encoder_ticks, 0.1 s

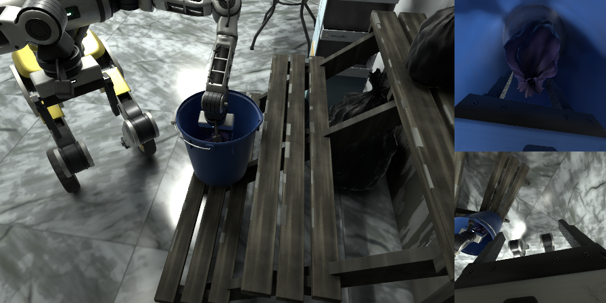R joints 107 21 -89 83 -74 99 -116, 463 -62 512, 0 0 -100, 0 -100 0, 110. L joints 81 51 -123 96 80 -70 5, 357 330 160, -22 22 -95, -71 -71 0, 70. Torso joints 39. Camera 1031 -109 942, -56 39 -73, 58 82 0
3271,2282,1040,2996,1201,3178,731,110,2970,2633,654,3141,2955,1257,2100,70,39

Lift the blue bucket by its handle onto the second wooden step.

3271,2282,1041,2996,1201,3178,731,110,2980,2639,654,3157,2950,1246,2110,70,39
